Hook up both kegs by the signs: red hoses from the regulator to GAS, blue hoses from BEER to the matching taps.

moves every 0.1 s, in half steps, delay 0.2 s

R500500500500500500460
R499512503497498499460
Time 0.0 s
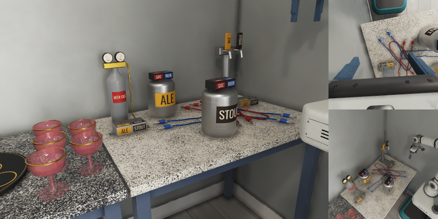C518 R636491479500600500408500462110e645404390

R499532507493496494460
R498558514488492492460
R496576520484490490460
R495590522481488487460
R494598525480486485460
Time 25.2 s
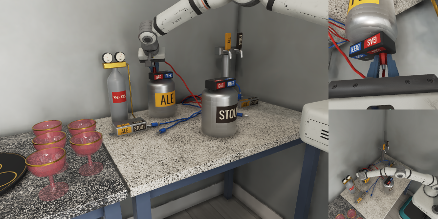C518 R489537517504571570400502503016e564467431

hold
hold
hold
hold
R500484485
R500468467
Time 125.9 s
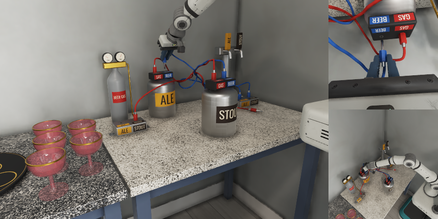C518 R500524523466570563412499453016e585441434

R499516503
R500514500
R500512500
hold
hold
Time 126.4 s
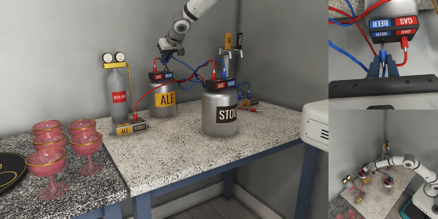C518 R500528523467570563412500453016e583443435

hold
R502500499
hold
R500506500499500498500
R500518500
R500530500497500497500
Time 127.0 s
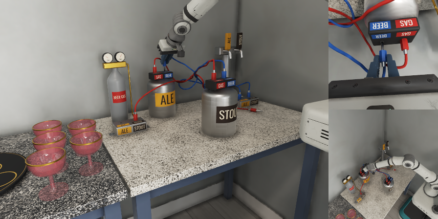C518 R500529523467570563412500453016e583443435

R500534500494500496500
R502542499
R502544499
R502548499
R502542499497500497500
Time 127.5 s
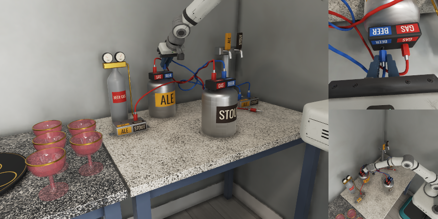C518 R500533524467571562412500453016e582445436

hold
hold
hold
R500512500497500497500
R501498502499500498500
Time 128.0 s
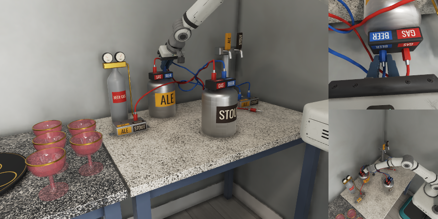C518 R500535523466570563412500453016e581446437

R501496502
R501494502
hold
hold
R500494500503500501516
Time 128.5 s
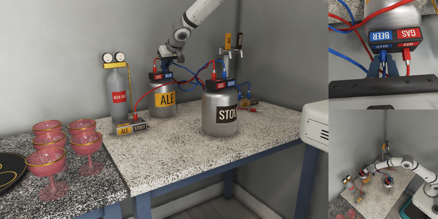C518 R500535524467571562412500453016e582446436

hold
hold
hold
R500502500
hold
